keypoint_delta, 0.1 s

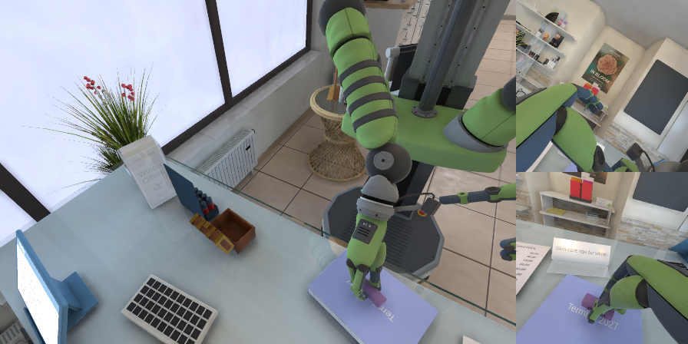R 178 547 227, 17 95 -27, -75 -5 -66, 5, tips 20 29 147, 12 63 144, 7 36 66. L 312 373 253, -96 24 -11, -1 36 93, 118, tips 15 27 141, 23 -110 144, 6 -110 144. Camera 1554, -6 68 73, 100 9 0

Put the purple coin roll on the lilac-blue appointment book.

R501501500496499496505500503t499530496i506467485m500500499 L500500500500500500500500500
